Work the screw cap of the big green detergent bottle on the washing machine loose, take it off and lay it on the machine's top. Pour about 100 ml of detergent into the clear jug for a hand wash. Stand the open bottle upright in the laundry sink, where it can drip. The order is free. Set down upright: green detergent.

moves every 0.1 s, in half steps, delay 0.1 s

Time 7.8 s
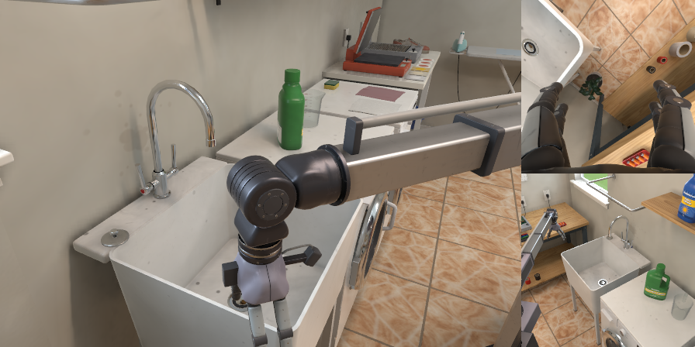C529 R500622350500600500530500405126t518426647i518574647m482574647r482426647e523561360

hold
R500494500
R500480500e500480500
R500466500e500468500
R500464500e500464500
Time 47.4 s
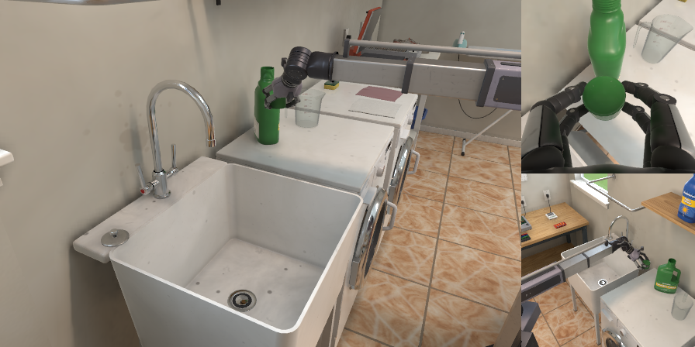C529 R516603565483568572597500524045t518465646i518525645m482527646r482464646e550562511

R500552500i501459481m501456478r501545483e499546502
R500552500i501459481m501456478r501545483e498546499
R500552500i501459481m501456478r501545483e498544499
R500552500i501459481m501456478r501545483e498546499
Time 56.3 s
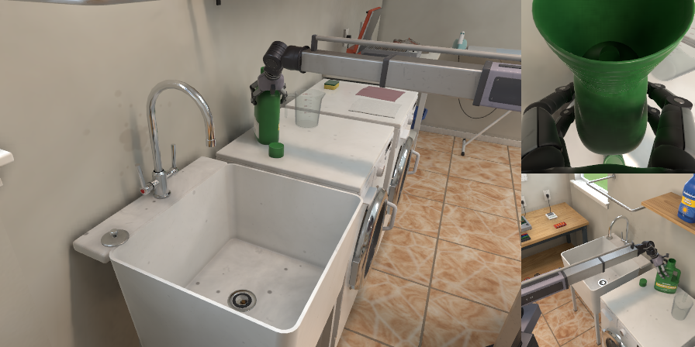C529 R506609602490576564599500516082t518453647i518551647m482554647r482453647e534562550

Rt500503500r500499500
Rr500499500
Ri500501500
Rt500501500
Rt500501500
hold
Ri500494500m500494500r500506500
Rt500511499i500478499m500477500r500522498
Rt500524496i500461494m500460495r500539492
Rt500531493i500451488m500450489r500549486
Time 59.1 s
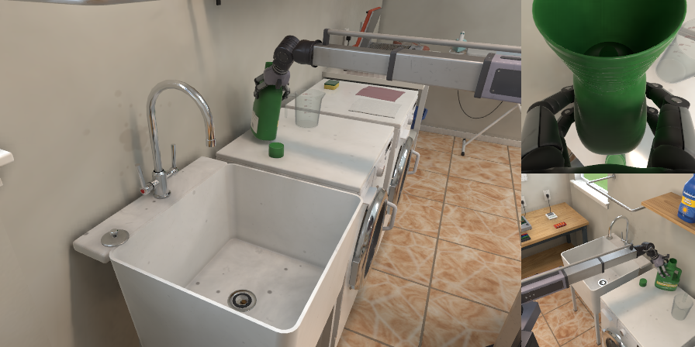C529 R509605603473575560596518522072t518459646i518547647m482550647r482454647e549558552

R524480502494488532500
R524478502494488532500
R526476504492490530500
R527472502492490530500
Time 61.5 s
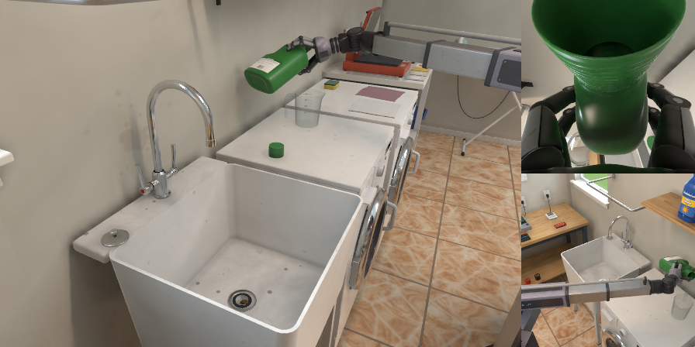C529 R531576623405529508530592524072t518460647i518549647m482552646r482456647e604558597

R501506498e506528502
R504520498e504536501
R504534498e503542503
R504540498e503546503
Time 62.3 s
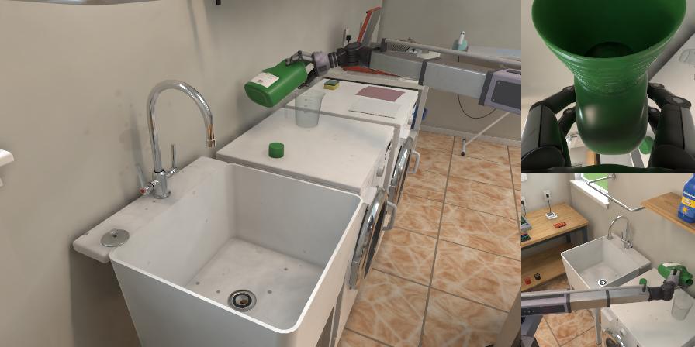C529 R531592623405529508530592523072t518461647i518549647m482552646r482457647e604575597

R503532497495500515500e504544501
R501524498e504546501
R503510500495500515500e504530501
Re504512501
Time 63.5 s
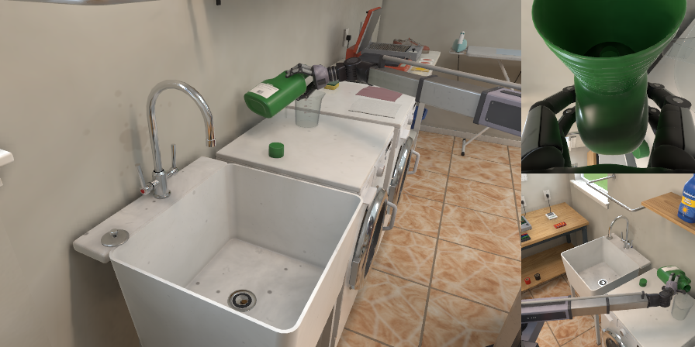C529 R531601623404526508527594522072t518461647i518549647m482552646r482457647e604585598

R503460497486498522500e505490507
R501456498485500524500e505492507
R501456498485500524500e505490504
R501454498485500524500e505490504
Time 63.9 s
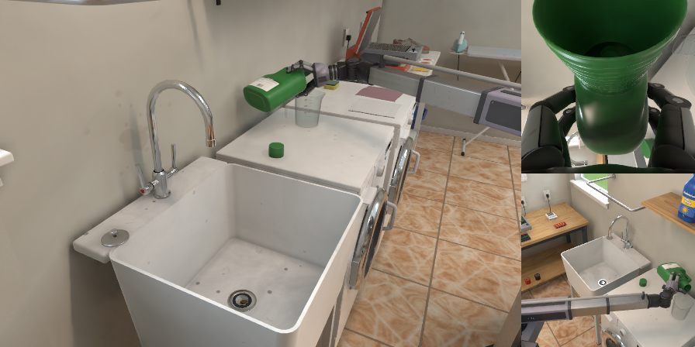C529 R531596623402518506519597515072t518461647i518549647m482553646r482457647e605585599

R504454498485500524500e505490504
R504454498485500524500e505490504
R503456500486500522500e505490504
R503462500489500519500t500530491i500446484m500444485r500550482e502490504
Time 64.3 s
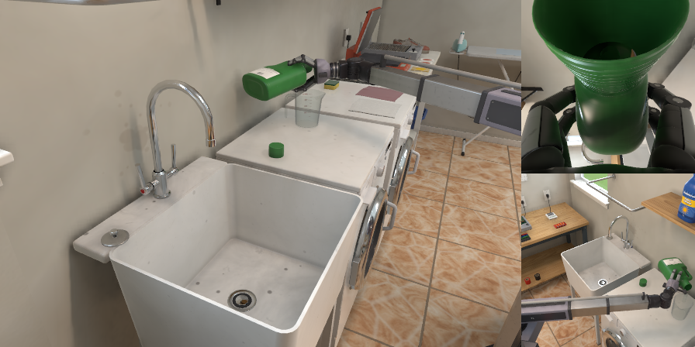C529 R531590623400508505508599507072t518461647i518549647m482553646r482457647e606585599

R503470500491500516500t500532490r500551482e502490504
R504474498493500515500e502490501
R503476500492500512500e500490503
R503478500494500510500e500488503
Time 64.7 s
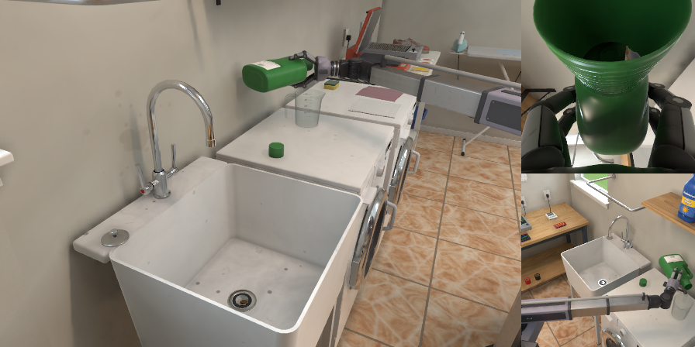C529 R531587623400502505502600502072t518462646i518550647m482553646r482457647e607585599

R501480498e500490503
Re500494500
R501486498498500509500
Re500494503
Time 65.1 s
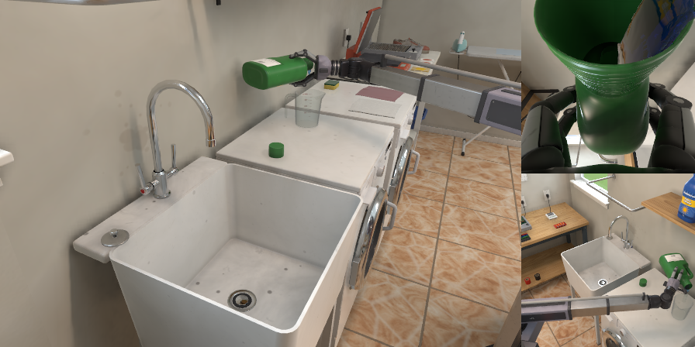C529 R531586623400501504501600501072t518462646i518550646m482553646r482458647e607585600

Re500490503
Re500488500
Re500488500
Re500488500
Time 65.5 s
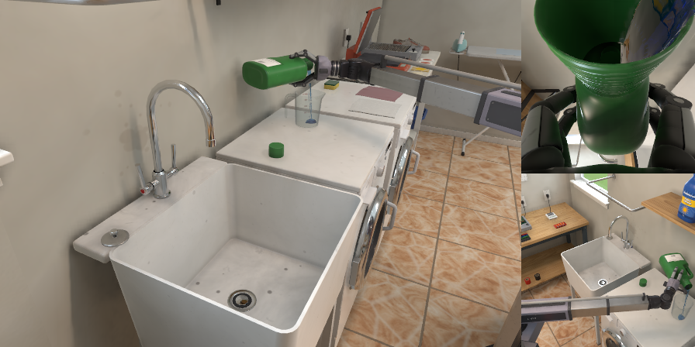C529 R531586624400500504500600501072t518462646i518550646m482553646r482458647e607585600

Re500488500
Re500488500
Re500488500
Re500488500
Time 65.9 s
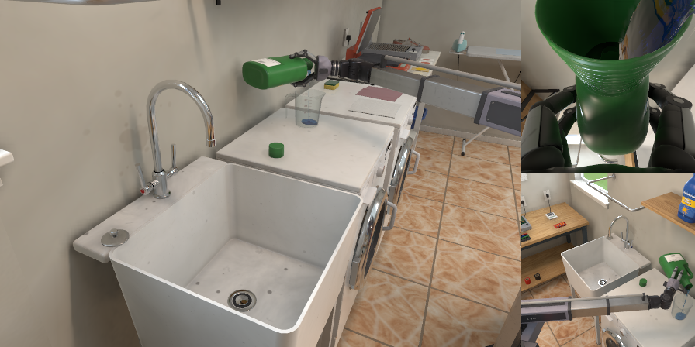C529 R531586624400500504500600501072t518462646i518550646m482553646r482458647e607585600

Re500488500
Re500488500
Re500488500
Re500488500
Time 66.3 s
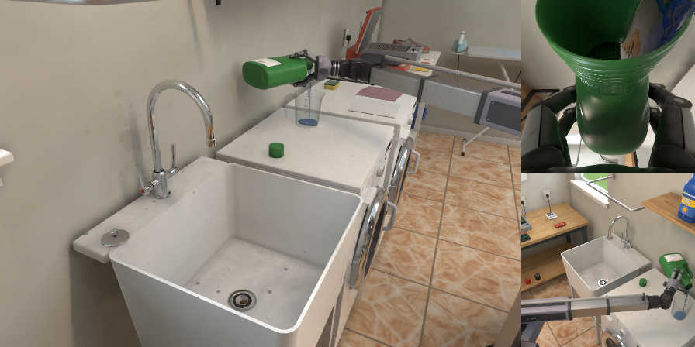C529 R531586624400500504500600501072t518462646i518550646m482553646r482458647e607585600

Re500488500
Re500488500
Re500488500
Re500488500
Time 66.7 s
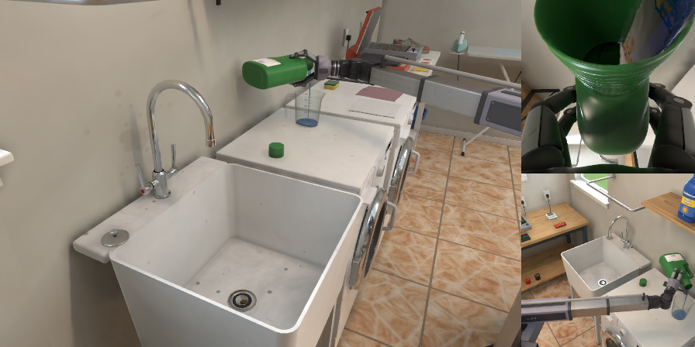C529 R531586624400500504500600501072t518462646i518550646m482553646r482458647e607585600

Re500488500
Re500488500
Re500488500
Re500488500
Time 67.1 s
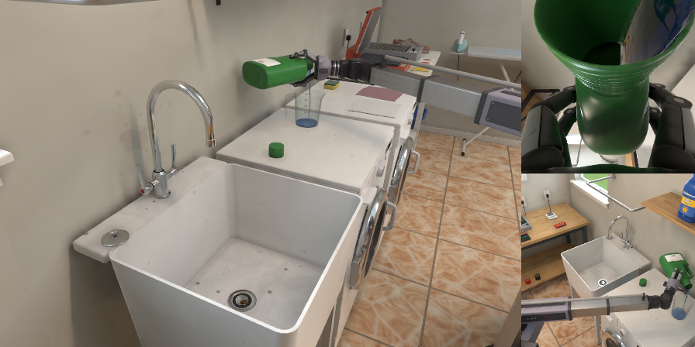C529 R531586624400500504500600501072t518462646i518550646m482553646r482458647e607585600

Re500488500
Re500488500
Re500488500
Re500488500
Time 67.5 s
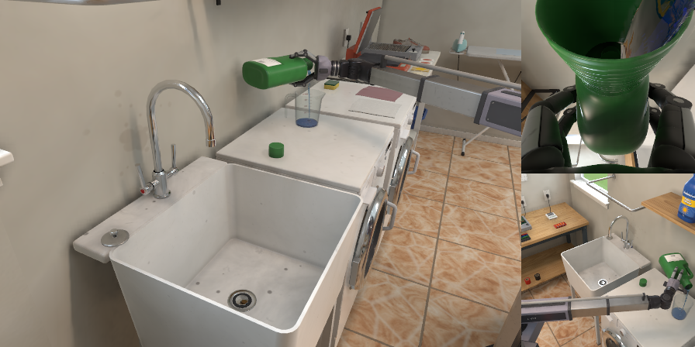C529 R531586624400500504500600501072t518462646i518550646m482553646r482458647e607585600

Re500488500
Re500488500
Re500488500
Re500488500
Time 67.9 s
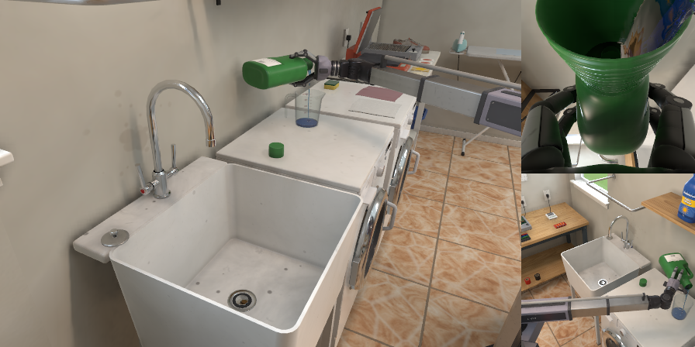C529 R531586624400500505500600501072t518462646i518550646m482553646r482458647e607585600

Re500488500
Re500488500
Re500488500
Re500488500
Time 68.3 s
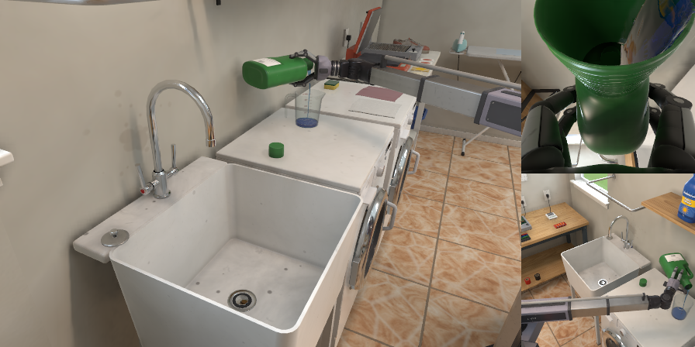C529 R531586624400500504500600501072t518462646i518550647m482553646r482458647e607585600

Re500488500
Re500488500
Re500488500
Re500488500
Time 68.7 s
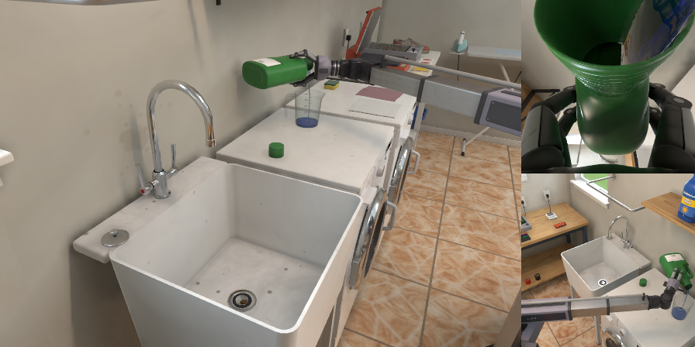C529 R531586624400500504500600501072t518462646i518550646m482553646r482458647e607585600

Re500488500
Re500488500
Re500488500
Re500488500
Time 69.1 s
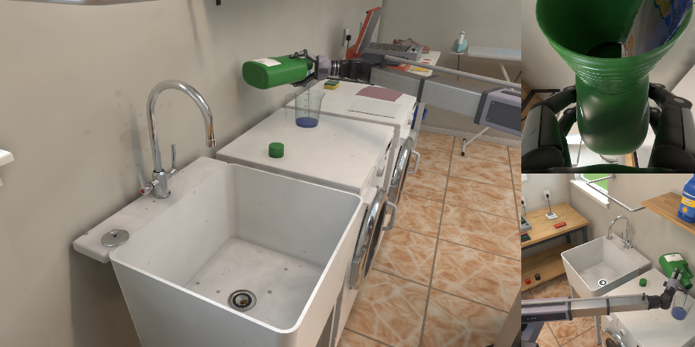C529 R531586624400500504500600501072t518462646i518550646m482553646r482458647e607585600

R501500496503498497500e500486500
R500518497509498489500e497486500
R500528497513500485500e494488498
R500532497513500485500e492492493
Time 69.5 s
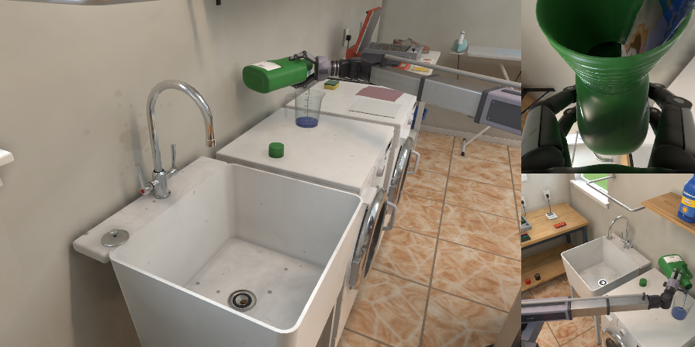C529 R531590623400507504508600506072t518462646i518550646m482553646r482458647e606585600

R501528496514500483500e492490493
R500528497516500485500e491492492
R501514498509500492500e494492495
Re497496497
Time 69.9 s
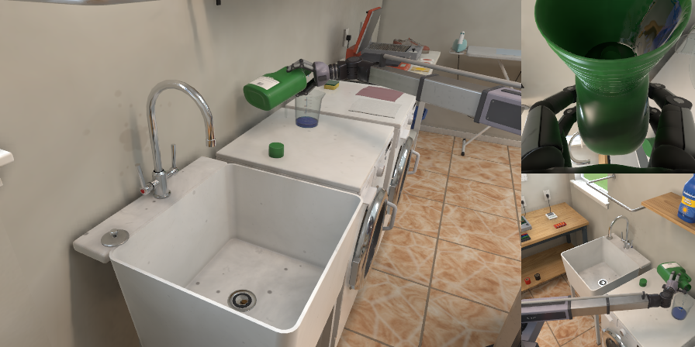C529 R531599623403522506523595519072t518462646i518550646m482553646r482458647e605585598

R504488498
hold
hold
hold
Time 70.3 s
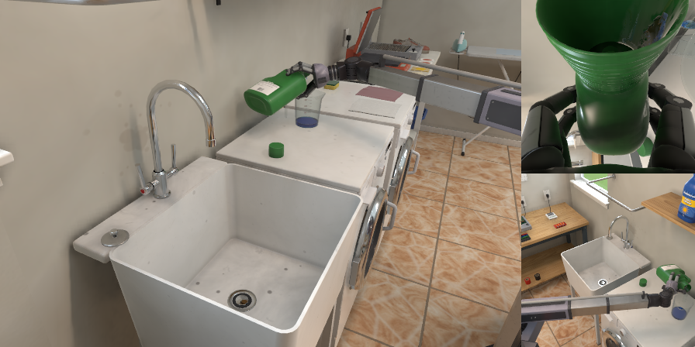C529 R531599623403524506524595519072t518462646i518550646m482553646r482458647e605585598

hold
hold
hold
hold
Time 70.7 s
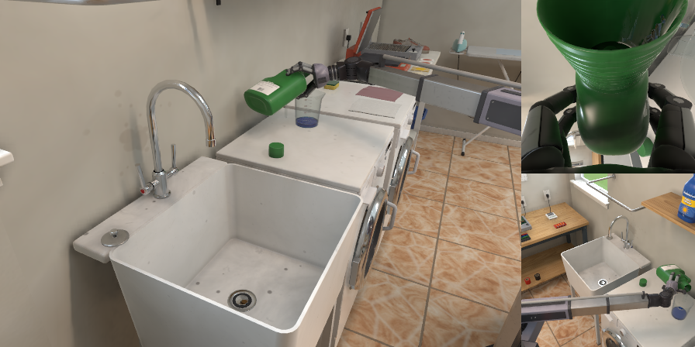C529 R531599623403524506524595519072t518462646i518550646m482553646r482458647e605585598

hold
hold
hold
hold
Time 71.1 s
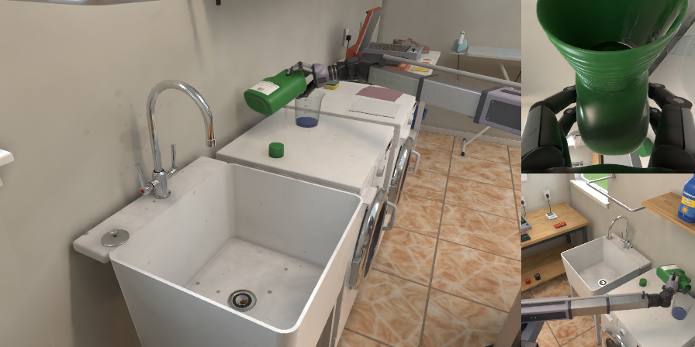C529 R531599623403524506524595519072t518462646i518550646m482553646r482458647e605585598

hold
hold
hold
hold
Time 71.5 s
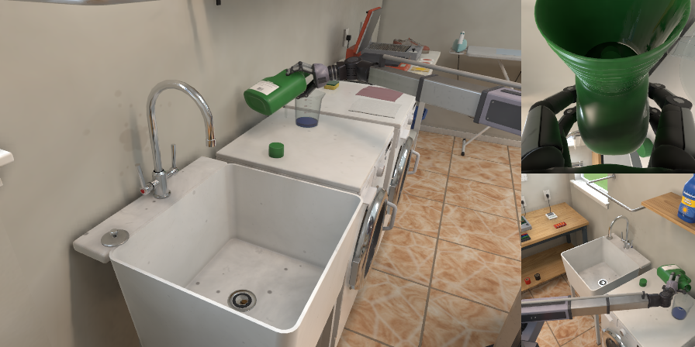C529 R531599623403524506524595519072t518462646i518550646m482553646r482458647e605585598

hold
hold
hold
hold
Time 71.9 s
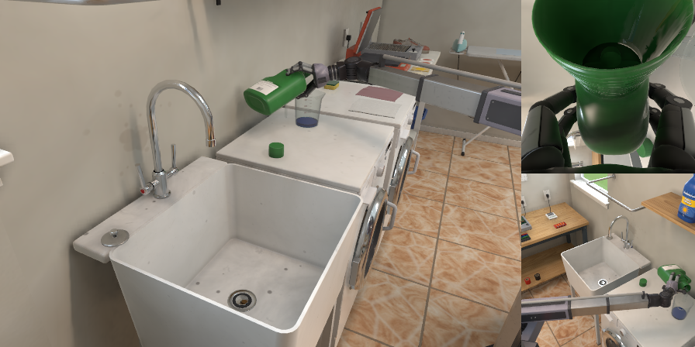C529 R531599623403524506524595519072t518462646i518550647m482554646r482458647e605585598

hold
hold
hold
hold
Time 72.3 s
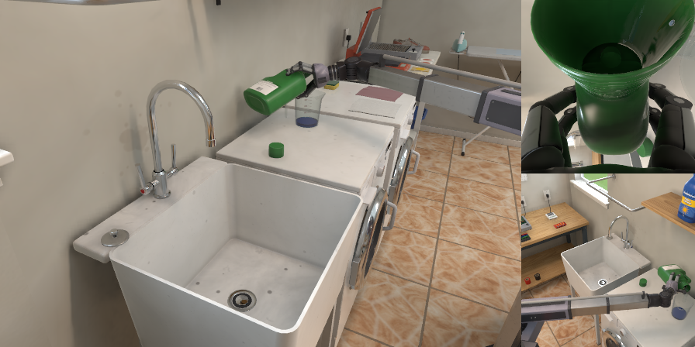C529 R531599623403524506524595519072t518462646i518550647m482554646r482458647e605585598

hold
hold
hold
hold
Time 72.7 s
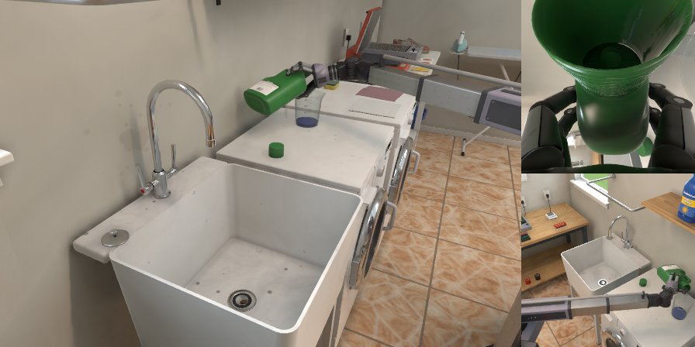C529 R531599623403524506524595519072t518462646i518550647m482554646r482458647e605585598

hold
hold
hold
hold
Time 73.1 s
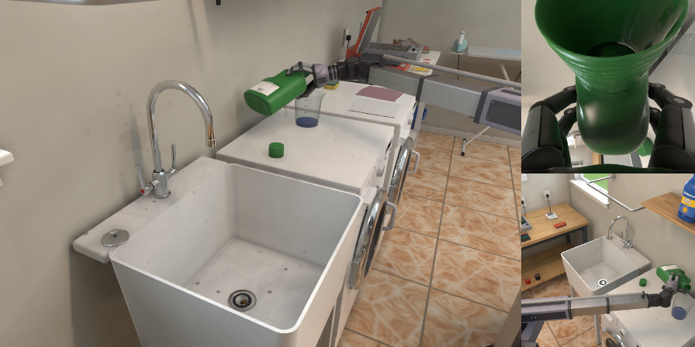C529 R531599623403524506524595519072t518462646i518550646m482554646r482458647e605585598

hold
hold
hold
hold
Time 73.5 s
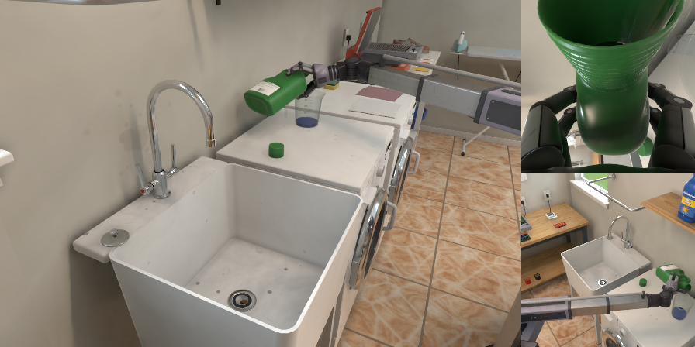C529 R531599623403524506524595519072t518462646i518550646m482554646r482458647e605585598

hold
hold
hold
hold
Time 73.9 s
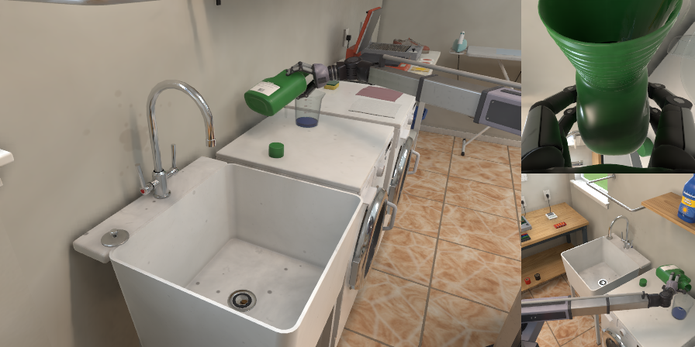C529 R531599623403524506524595519072t518462646i518550646m482554646r482458647e605585598

hold
hold
hold
hold
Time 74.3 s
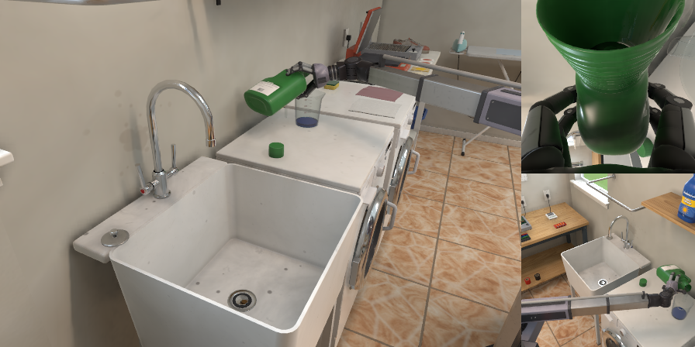C529 R531599623403524506524595519072t518462646i518550646m482554646r482458647e605585598

R503486497496500507500
hold
R501486498
hold
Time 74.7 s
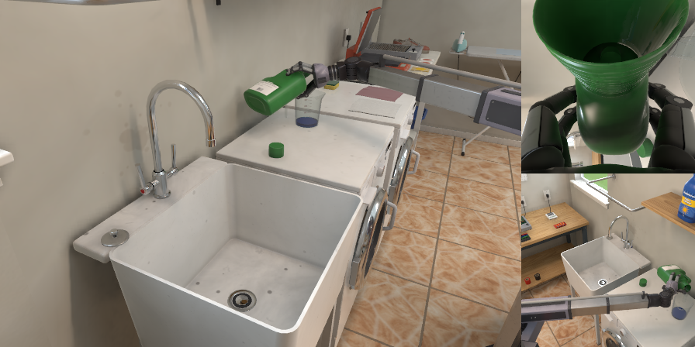C529 R531599623403524506525595519072t518462646i518550647m482554646r482458647e605585598

hold
hold
hold
hold
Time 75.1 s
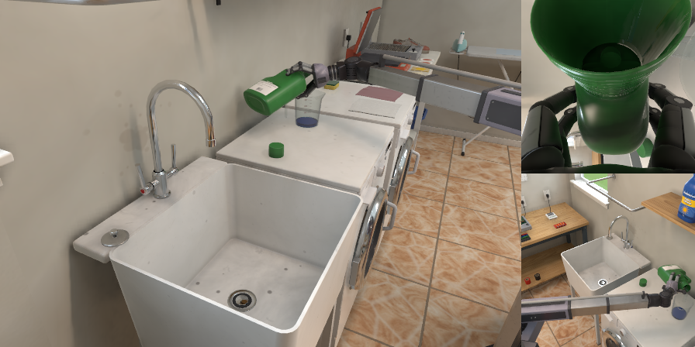C529 R531599623403524506525595519072t518462646i518550647m482554646r482458647e605585598

hold
hold
hold
hold
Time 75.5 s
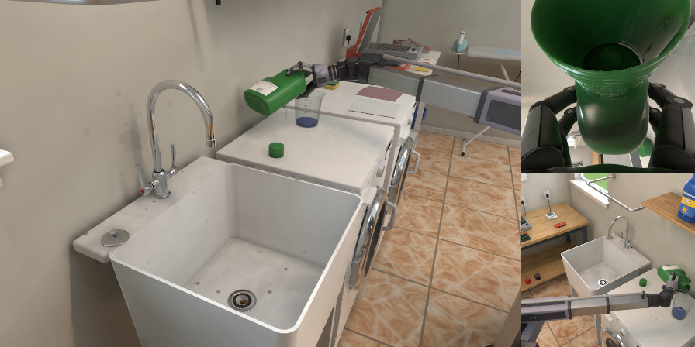C529 R531599623403524506525595519072t518462646i518550647m482554646r482458647e604585598

hold
hold
hold
hold
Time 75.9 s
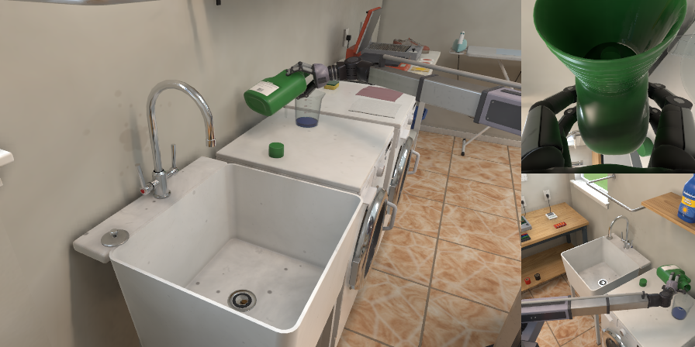C529 R531599623403524506525595519072t518462646i518550646m482554646r482458647e604585598

hold
hold
hold
hold
